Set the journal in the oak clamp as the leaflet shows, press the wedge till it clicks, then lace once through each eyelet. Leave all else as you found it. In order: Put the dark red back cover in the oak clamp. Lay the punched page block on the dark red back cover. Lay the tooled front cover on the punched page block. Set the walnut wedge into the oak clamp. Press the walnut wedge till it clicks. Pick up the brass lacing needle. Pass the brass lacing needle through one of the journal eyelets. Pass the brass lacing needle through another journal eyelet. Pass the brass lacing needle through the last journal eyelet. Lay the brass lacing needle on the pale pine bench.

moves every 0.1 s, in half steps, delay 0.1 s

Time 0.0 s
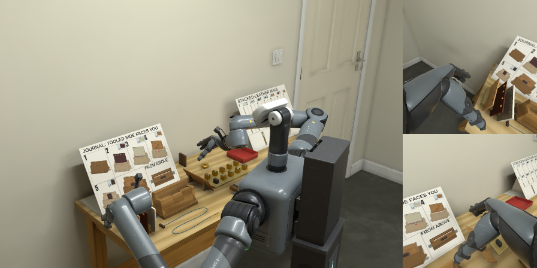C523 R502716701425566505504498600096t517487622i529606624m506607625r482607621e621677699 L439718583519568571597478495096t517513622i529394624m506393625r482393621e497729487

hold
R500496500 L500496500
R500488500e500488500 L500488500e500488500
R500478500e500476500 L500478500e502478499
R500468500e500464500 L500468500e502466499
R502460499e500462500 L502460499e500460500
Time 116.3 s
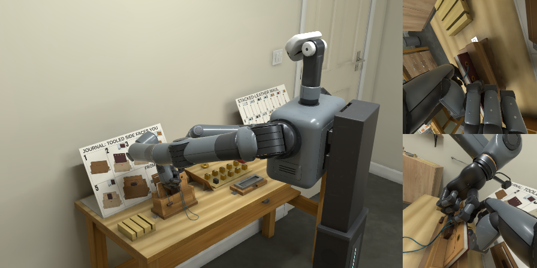C523 R470737678489592461413473460005t517531608i525561609m506543575r487540566e583690703 L479734671567556548498436577000t517461607i524449608m506456567r487459560e487665593

L498500501
hold
hold
hold
hold
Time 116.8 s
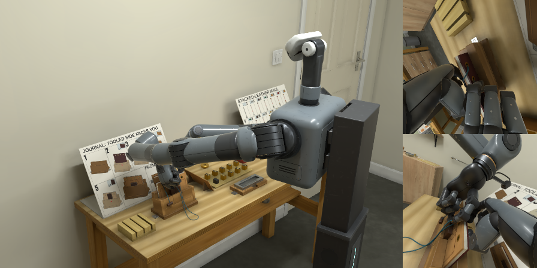C523 R470737678489592461413473460005t517531608i525561609m506543575r487540566e583690703 L479734671567556549497436577000t517461607i524449608m506456567r487459560e487665593

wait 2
Rt500501500i500498500
Rt500504500i499495500
Rt500505500
Ri499495500
Rt500504500i499495500
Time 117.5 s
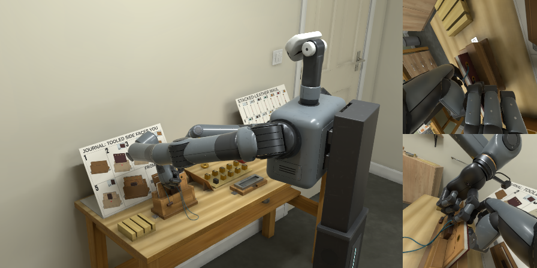C523 R470737678489592461413473460000t517534608i525557609m506543575r487540566e583690703 L479734671567556549498436577000t517461607i524449608m506456567r487459560e487665593

Ri499495500
Rt500504499
Rt500505499i500499499
Rt501502498i500497498
Rt501503498i500495497m500500497r500500498
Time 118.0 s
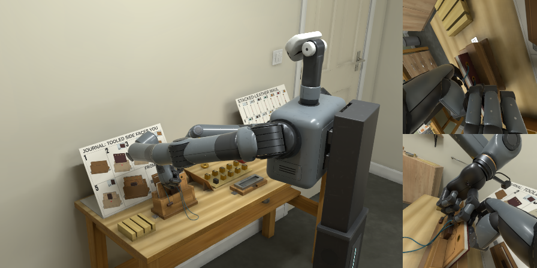C523 R470737678489592461413473460000t517539608i524552610m506543575r487540566e583690703 L479734671567556549497436577000t517461607i524449608m506456567r487459560e487665593

Ri499493496r500500497
Rt501505497m500500497 Lm500500501
Rt501506497m500500497r500500497 Lt500499500i500501499m500500502r500500501
Rt501507497i499493496m500500497r500500497 Lt500503501i500495500m500500505r500501504
Ri499492495m500500497 Lt500507501i501491500m500500506r500500506
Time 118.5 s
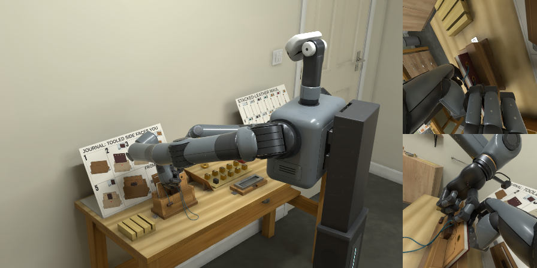C523 R470737678489592461413473460000t517538607i524551609m506543571r487540563e583690703 L479734671567556549497436577000t517461607i524449608m506456568r487459560e487665593

Rt502507497m500500497r500500497 Lt500508501i501491500m500500506r500501505
Rt502505498i500494496m500500497 Lr500500503
Rt502503499i500496498m500501498r500501498 Lt500502500
hold
Rt501503499m500500501r500501501 L500498500
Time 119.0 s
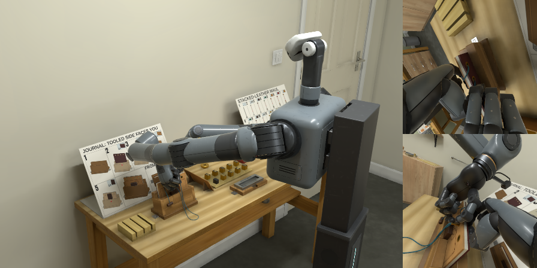C523 R470737678489592461413473460000t517539607i524551609m506544566r487541559e583690703 L479734671567556549498436577004t517469608i525439608m506456575r487460567e487665593

R490504509 L498488488
R476506524 L500476473501500504500
R470492531503502501500 L511464457506498506500
R470468526506506505500 L529454445512496511500
R478440522509510508500t501504498i499495496m500500501r500500501 L543446436512496513500
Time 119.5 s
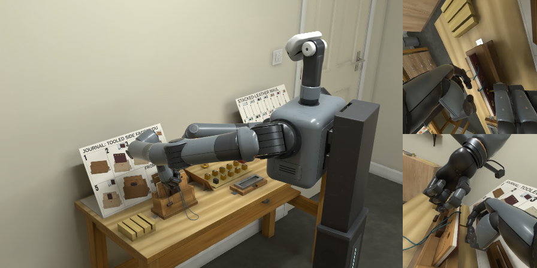C523 R466737682489592462412473460000t517538608i524551610m506544567r487542560e578688702 L480729666565557550499435576005t517469607i525439609m506456575r487460567e483662583

R487408512514512510500e519476534 L550440434513496515500
R499392503514512510500 L543450444512496513500
R507388496512508511500 L532464461509498508500
R510392491512502511500 L517480480
R511390488512500511500 L506494492502500499500
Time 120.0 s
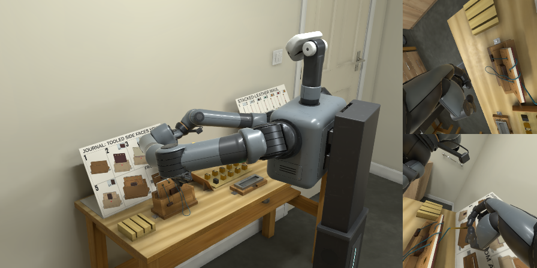C523 R463713685478594473411469465000t516539607i524550609m506544568r487542561e582682710 L490716651555559559504427568005t517469607i525439609m506456575r487460567e480653555

R512390486509500510500
R516390484509500510500 L500500500
R515390483509500510500
R516390484509500510500
R514392485509500510500
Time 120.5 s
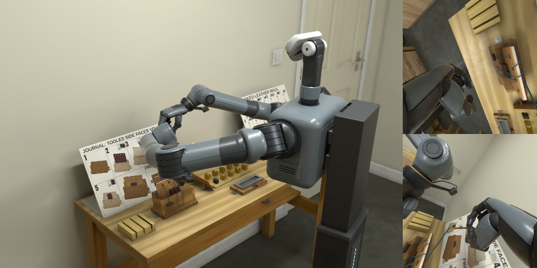C523 R466683682469593483415465462000t516539607i524550609m506544568r487542561e584675715 L491716650555558560504426567005t517469607i525439609m506456575r487460567e480653553

R514392485512500511500
R514392485512498511500
R514390485509498510500
R514390485509500510500
R516390484511500509500
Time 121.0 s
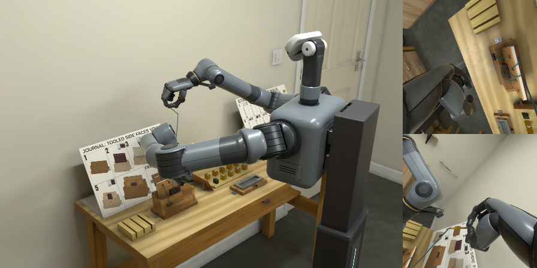C523 R469653678460591493418460458000t516539607i524550609m506544568r487542561e581663719 L491716650555558560504426567005t517469607i525439609m506456575r487460567e480653553

R516390484511500509500
R514392485509500510500
R514394485509500510500
R515402487509500510500
R511418488507500508500
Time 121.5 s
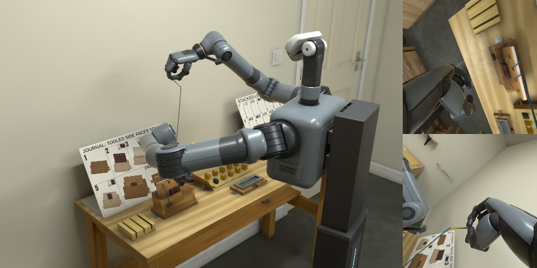C523 R473623674452588502422458454000t516539607i524550609m506544568r487542561e575648719 L491716650555558560504426567005t517469607i525439609m506456575r487460567e480653553

R508442491506500506500
R506474494t504505498
R507512496497500499500t504506498i500495497m500500499r500500499e508502506
R508548493491500492500t503505498i500496497m500501498r500500498
R510576493488500489500t502504499i500497498
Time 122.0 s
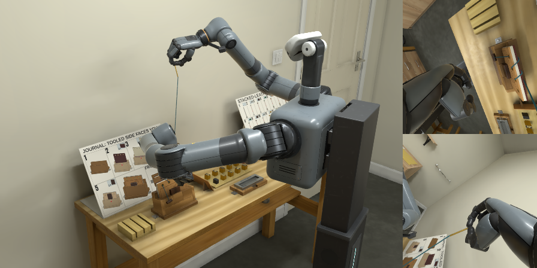C523 R475612672448585505424456452000t516539608i524550609m506544568r487542561e573641718 L491716650555558560504426567005t517469607i525439609m506456575r487460567e480653553

R511594488488500487500
R512602486488500487500i500496497m500500499
R512602486488500487500
R513604488485498486500i500495497r500501499
R513604488485498486500m500500499
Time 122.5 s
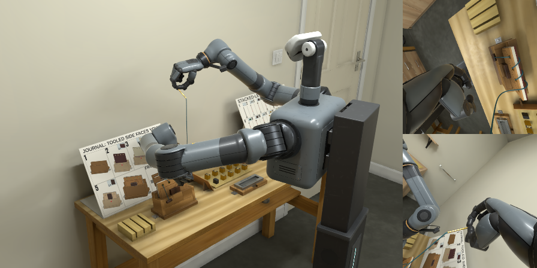C523 R478637668458591495419460457000t517540608i524550609m506545566r487542559e579656720 L491716650555558560504426567005t517469607i525439609m506456575r487460567e480653553

R513604488487500485500t502503498
R512602490488500487500m500500499r500500499
R510604493488500487500t502504498m500500499
R510604497488500487500r500500499
R509604501488500489500t502503499i500496497
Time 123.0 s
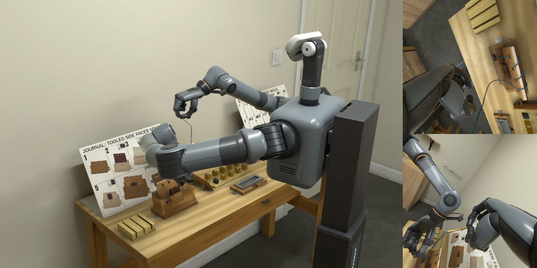C523 R482666665470594482414465462000t517539607i524550609m506545564r486542557e588671719 L491716650555558560504426567005t517469607i525439609m506456575r487460567e480653553

R506604505488500489500m500500501r500500501
R503602510490500488500m500500502
R502604512491498490500r500499502 L501502504
R503604516491498490500t501504498 L502508512
R502602518491500490500t501505498i499495496m500500499r500500499 L503516522
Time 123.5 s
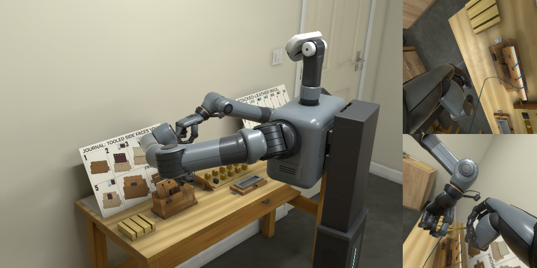C523 R484694666479594472411470465000t517539607i524550609m506545566r487542558e596682715 L491716650555558560504426567005t517469607i525439609m506456575r487460567e480653553

R500602519491500492500i500494496 L505520530
R501600516491500492500t502506497i500493495m500500498 L506522532
R501594516491500492500t502507497 L506522532
R500574515492500494500i499492494r500501499 L504518526
R501552510494498495500 L504512518
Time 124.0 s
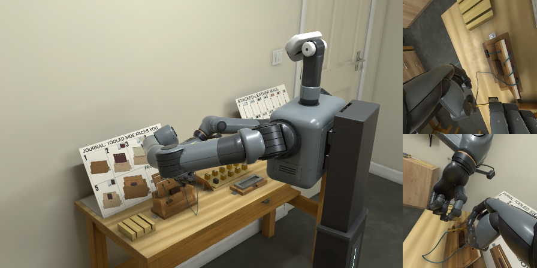C523 R484722671487592464409474467000t517539607i524550609m506545564r487542557e600689711 L492721658556558560504426568005t517469607i525439609m506456575r487460567e480657561

R502528506 L503506510
R501510502
hold
hold
hold
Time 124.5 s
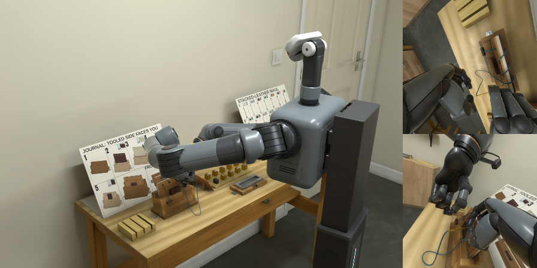C523 R485729672489592461409475467000t517539607i524550609m506545564r486543557e600691710 L493723660555558560504426567005t517469607i525439609m506456575r487460567e480658564

hold
L500500500
hold
hold
hold
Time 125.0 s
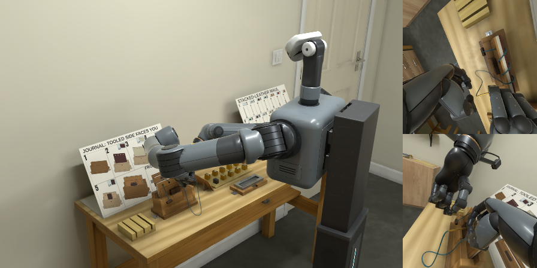C523 R485729672489592461409475467000t517539607i524550609m506545564r486543557e600691710 L492723660555558560504426567005t517469607i525439609m506456575r487460567e480658563

hold
hold
hold
hold
hold
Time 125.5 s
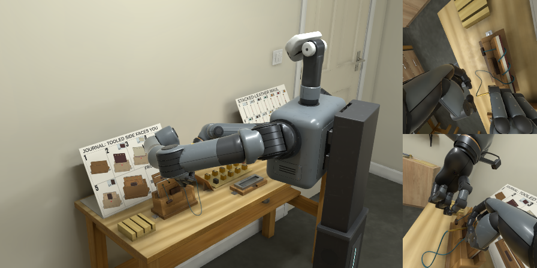C523 R485729672489592461409475467000t517539607i524550609m506545564r486543557e600691710 L492723660555558560504426567005t517469607i525439609m506456575r487460567e480658563

hold
L501502502
L507508508501496502500
L511516515501492504500
L515522520504490505500
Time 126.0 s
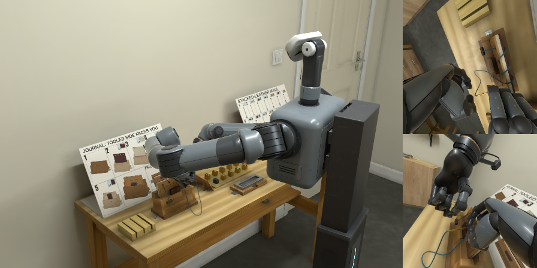C523 R485729672489592461409475467000t517539607i524550609m506545564r486543557e600691710 L493724661554558561504426567005t517469607i525439609m506456575r487460567e480658564

L517524522504490505500
L514522519503492503500
L511516513
L507508508
L501502504501500502500
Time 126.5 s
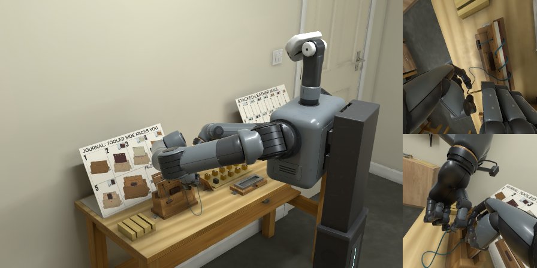C523 R485729672489592461409475467000t517539607i524550609m506545564r486543557e600691710 L497729666548558566502425566005t517469607i525439609m506456575r487460567e481661567

hold
hold
hold
Lt500494500i500504500
hold
Li500504500
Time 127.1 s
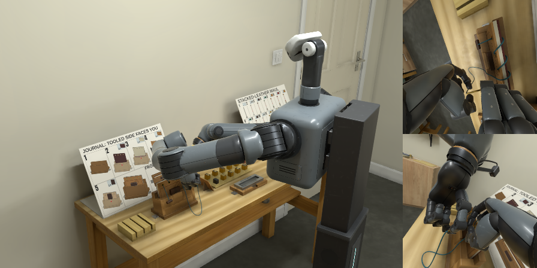C523 R485729672489592461409475467000t517539607i524550609m506545564r486543557e600691710 L497730667548558566502424565001t517466608i525441609m506456575r487460567e481661567

Lt500497500i500505500
Lt500498500
Rt501506498i499493495 Lt500497500i500505500
Rt501503499i500495497 Lt500499500i500504500
Ri500496497 Lt500499499i500501499m500500499
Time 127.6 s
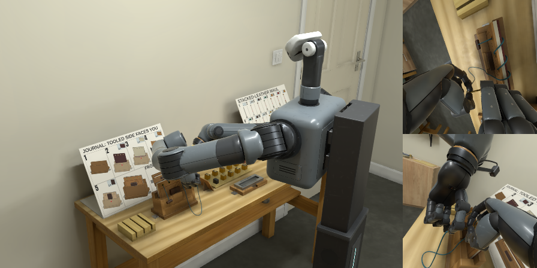C523 R485729672489592461409475467000t517540608i524550609m506545564r486543557e600691710 L497729667548558566502424565000t517462608i524447609m506456575r487460567e481661567

Rm500500501r500499501 Lt501497497i500502497m500500497r500500497
Lt501496497i500503497
Rm500500502r500499502 Lt501495498i500504498m500500497r500500497
Lm500500497r500500497
Lt501497499m500500497r500500497
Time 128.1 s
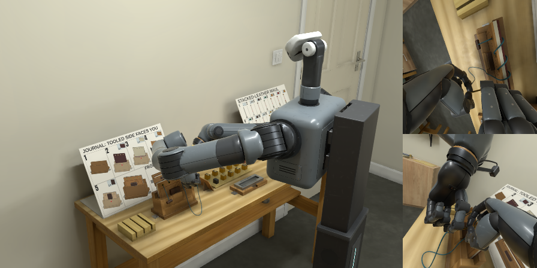C523 R485729672489592461409475467000t517539608i524550609m506545565r487542558e600691710 L497730667548558566502424565000t517460606i524448608m506456572r487460563e481661567

Lt501499500i500502499m500500497r500500497
Lm500500497
Lr500499498
hold
Rt501501500i500498499 Li500503498r500499500
Rt499500500i500499500
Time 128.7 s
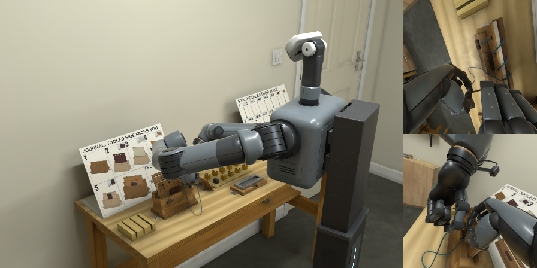C523 R485729672489592461409475467000t517539608i524550609m506545566r487542559e600691710 L497729667548558566502424565000t517460607i524447608m506456567r487459559e481661567

Rt500499500i500501500
Rt500498500i500502500
Rt500497500i500503500
Rt500496500i500504500
Rt501491500i501510500m500499503r500499503
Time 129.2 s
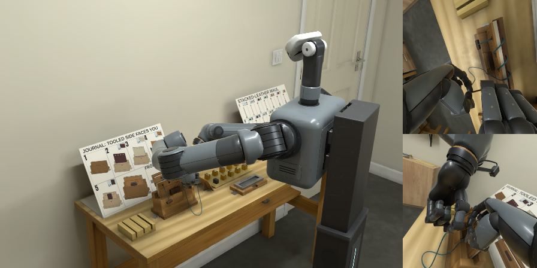C523 R485729672489592461409475467000t516538608i524551609m506545566r487542559e600691710 L497730667548558566502424565000t517460607i524447608m506456567r487458560e481661567

Rt501491500m500500505r500499505
Rt501495500m500500506r500499505
Rt500499500m500500505r500499505
R500496500m500500504 Lt500498500m500500501
R501490504t500501500
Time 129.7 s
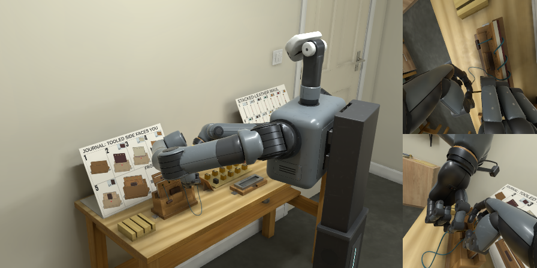C523 R485729672489592461409475467007t517529608i525561609m506544572r487540564e600691710 L497730667548558566502424565000t518460607i524448608m506456567r487458560e481661567

R499484511t500502500 Li500503499
R491482519501496502500
R482488529501494502500 L500500500497500499500
R472494538501490504500 L497502499496502495500i500504498
R470506539501490504500 L494504500493506492500t501498499
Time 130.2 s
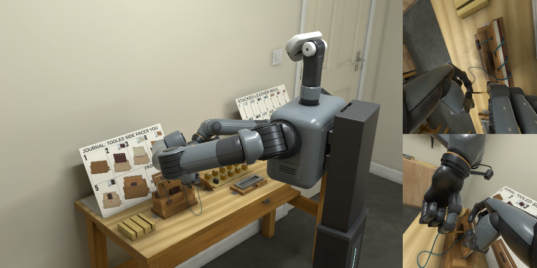C523 R483726676489592461410474465005t517531608i525561609m506544575r487540566e598689711 L497729667548559565502425566000t517460607i524449609m506456568r487458560e481661567

R476516531501494502500 L492504501490510488500
R484524524 L492504502489512487500
R490526520 L492506502489512487500
R492522515 L491506505491508490500
R495514510 L486506509496504495500
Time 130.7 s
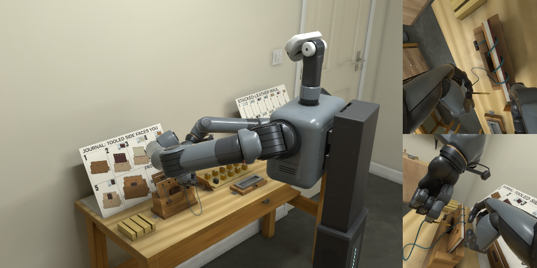C523 R477730684489592461412473460005t517531608i525561609m506544575r487540566e591687710 L495731666559558556500431572000t517460607i524449609m506456568r487458560e482663574

R497508505 L488504510499502498500
hold
L500500500
hold
hold
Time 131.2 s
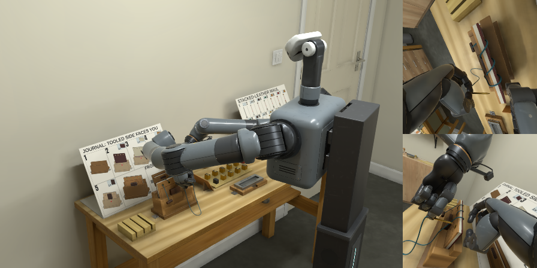C523 R476733686489592461412473460005t517531608i525561609m506544575r487540566e589688709 L493732668562558553500432574000t517460607i524449609m506456568r487458560e483664578

hold
L500500500495500497500
L500500500492498494500
L502500499491496490500
L502500499488496487500
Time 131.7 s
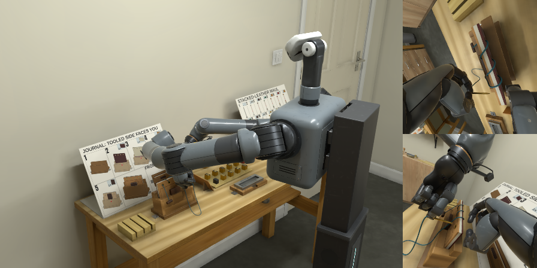C523 R476733686489592462412473460005t517531608i525561609m506544575r487540566e590688709 L493732668563558552498435576000t517460607i524449609m506456568r487458560e483664580

L498500501489498491500
L495500506494498494500
hold
hold
hold
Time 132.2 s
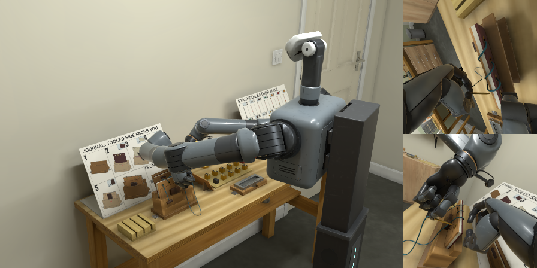C523 R476733686489592461412473460005t517531608i525561609m506544575r487540566e590688709 L492732668566557549491441580000t517460607i524449609m506456568r487458560e485665584

hold
hold
hold
R499504498 L492502509497500499500
R500510494 L486504515
R500512494 L483504520
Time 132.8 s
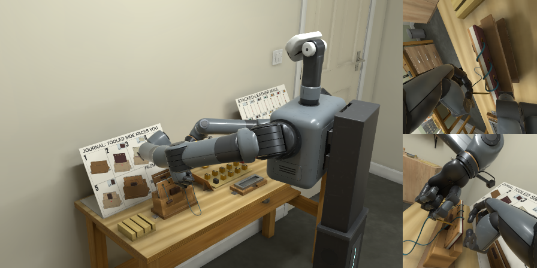C523 R476733685489592461412473460005t517531608i525561609m506544575r487540566e589688709 L491732669566557549491442581000t517460607i524449609m506456568r487458560e485665586

R498512494 L481504521
R498512494 L481504521
R500512494 L481504521
R501508496 L483504518
R499506496 L486502515
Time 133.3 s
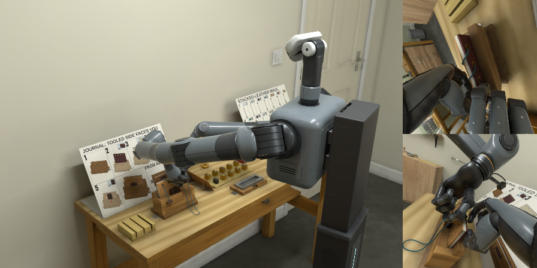C523 R476736684489592461412473460005t517531608i525561609m506544575r487540566e589689708 L486733675566557548491442581000t517460607i524449609m506456568r487458560e489665595

L492502509
hold
hold
hold
hold
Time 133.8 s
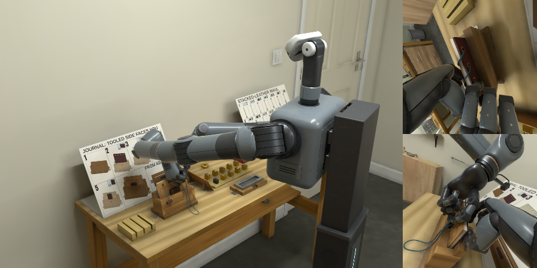C523 R476737683489592461412473460005t517531608i525561609m506544575r487540566e589689707 L485734677566557548491442581000t517460607i524449609m506456568r487458560e491665599

Rt500504500i500494500
hold
Rt500504500i500494500
Rt500503500i500494500
Rt500503500i500495500
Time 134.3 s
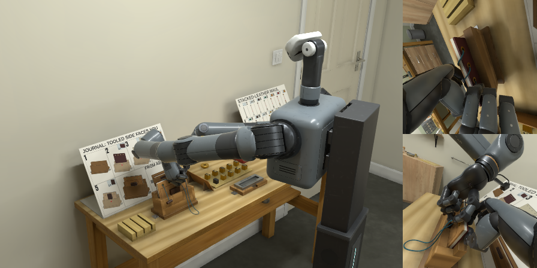C523 R476737683489592461412473460000t517535608i525555610m506544575r487540566e589689707 L485734677566557548491442581000t517460607i524449609m506456568r487458560e491665599

Rt500503499i500496499
Rt500500499i500499499
Rt500502499i500497498m500500499
Rt501504498i500495497m500500497r500500497
Rt501505498i500495497
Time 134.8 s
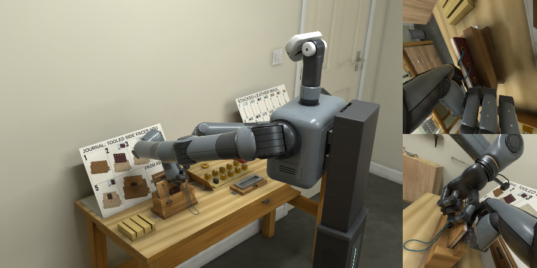C523 R476737683489592461412473460000t517537607i524551609m506544574r487540566e589689707 L485734677566557548491442581000t517460607i524449609m506456568r487458560e491665599

Ri500495497m500500497r500500497
Rm500500497r500500497
Rt501507497i499493496m500500497r500500497 Li500502498r500500501
Rm500500497r500500497 Lt500502500i500497500m500500503r500501503
Ri499492495m500500497r500500497 Lt500507500i501492500m500500506r500501505
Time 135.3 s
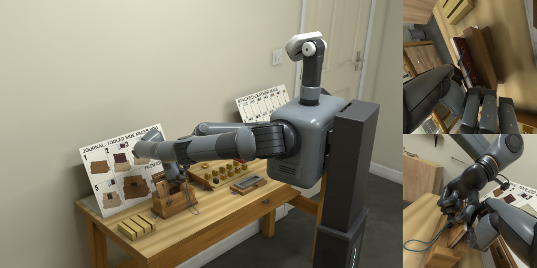C523 R476737683489592461412473460000t517537607i524550609m506544569r487540561e589689707 L485734677566557548491442581000t517460607i524449609m506456568r487458560e491665599

Rt501507497m500500497 Lt500509501i501490500m500500506r500501505
Lt500508501i501492500r500501504
Rt501504499i499495497m500500498r500501499 Lt500506501
Li500499500r500500501
Rt501503499i500496497m500500502r500501501 Lt501503500
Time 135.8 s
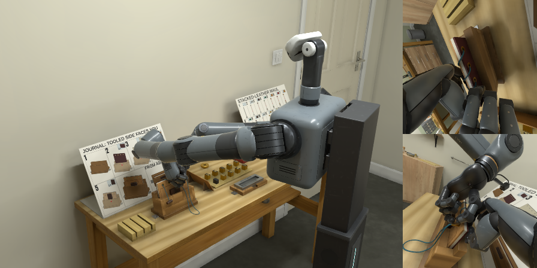C523 R476737683489592461412473460000t517538607i524550609m506544565r487541558e589689707 L485734677566557548491442581005t517469608i525438609m506456575r487460566e491665599

R494504506 L496494493
R483506518 L491484480
R471496528503502501500m500500502r500500502 L489470459t501500500
R468474531506506505500 L493460439t500498500
R473442527509508508500e497474518 L492452423496502501500
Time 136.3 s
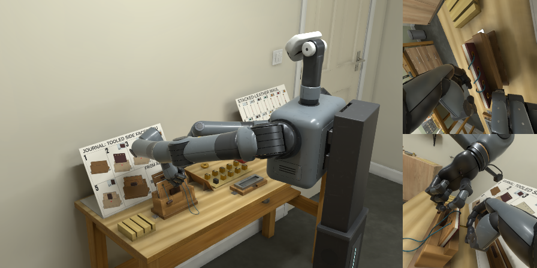C523 R472737688488592462412473461000t517538607i524550609m506544568r487541560e585688706 L483729671566558549491442581007t518471607i525438609m506456575r487460567e487664593

R486412515511512509500 L486450414492504507500
R497394505514512510500 L479452412488504510500
R507392496514508512500 L472456412485506513500
R511394488512504513500 L468458413484506516500
R512394486512500511500 L466460412482506516500
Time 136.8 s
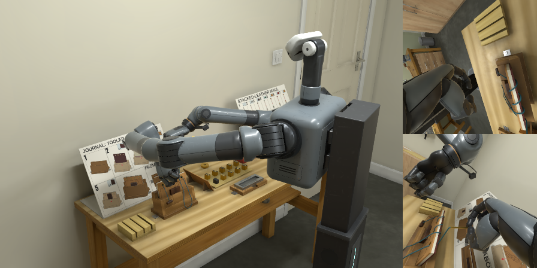C523 R469712691477594475412469465000t517538607i524550609m506544569r487541561e589681713 L477717647561568541499449586005t518469607i525438609m506456575r487460567e480654571

R514394485512500511500 L466462412482506516500
R514392483512500511500 L466460412482506516500
R515396483512498511500 L468462418484506516500e502452453
R516396484512498511500 L470464424485504513500
R517396486510500512500 L476470438487504511500
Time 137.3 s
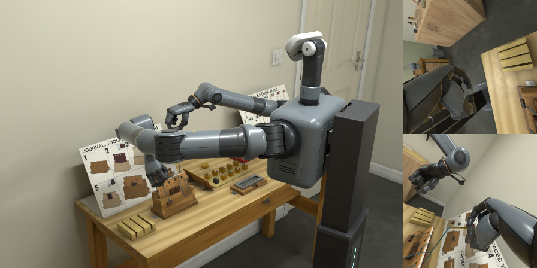C523 R473683687467593486415464461000t517538607i524550609m506544569r487541561e592674719 L467707624551582528510462592005t518469607i525438609m506456575r487460567e479642556

R514392485510500512500 L484480457490502507500
R514394485512500511500 L491490478495502504500
R514394485512500513500 L495496491497502503500
R514396485512500511500e489450512
R516396484512500511500 L501500502500500500500
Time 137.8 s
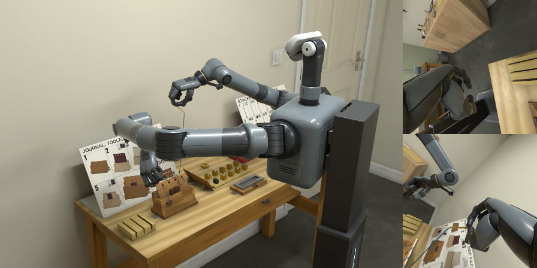C523 R476654683456590496420459457000t517538607i524550609m506544569r487541561e590664722 L464704615547586522514469594005t518469607i525438609m506456575r487460567e480637550

R516396484512500511500
R514406485509498510500
R511422488509498508500
R508446493506500506500
R506478494501504504500t503504498i500495497m500500499
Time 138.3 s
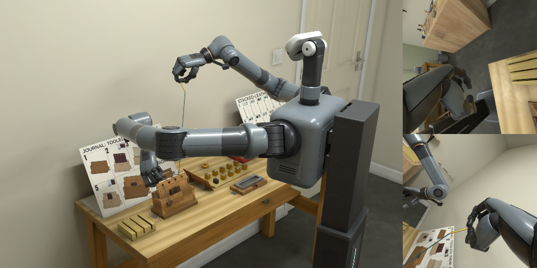C523 R479629680449586505423457452000t516538608i524550609m506544569r487541561e586651724 L464704615547586522513469594005t518469607i525438609m506456575r487460567e480637550

R508516493498508501500t503506497i499494496r500500499
R510548491497512497500
R515576487494518495500t503507497i500493496m500500498r500501498
R518592484492522494500t502504499i499495497
R518602484491524492500
